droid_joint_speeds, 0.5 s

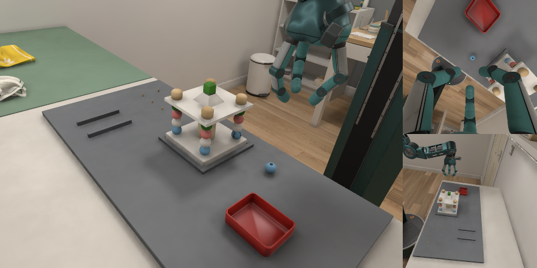R joints -36 32 78 43 -110 97, 409 328 223, 0 0 -100, 69 -72 0, 39, tips 0 -28 152, 24 14 152, -24 14 152. Torso joints 836. Base. Camera 652 752 429, -14 -82 -56, -99 14 5

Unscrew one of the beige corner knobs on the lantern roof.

[-0.02, -0.01, 0.04, -0.01, 0.00, 0.02, 0.73, 0.000, 0.000, 0.000, 0.000, 0.000, 0.000, 0.000, 0.000, 0.000, 0.000, 0.199, -0.015, -0.296]
